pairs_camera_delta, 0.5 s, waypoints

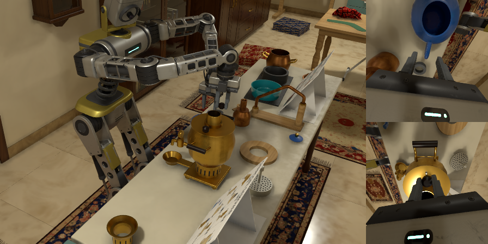R 151 -66 1555, -5 85 52, 96 19 -22, 24. L 129 -73 1969, -6 85 53, -88 -29 37, 48. Base. Camera 1056, 5 -85 -52

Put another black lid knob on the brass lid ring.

R: position x=-2 y=+17 z=+12 rotation rx=+9.6 ry=+1.9 rz=-2.2 grip=-24 | L: position x=+0 y=+0 z=+0 | base forward=+0 left=+0 turn_left=+0.0
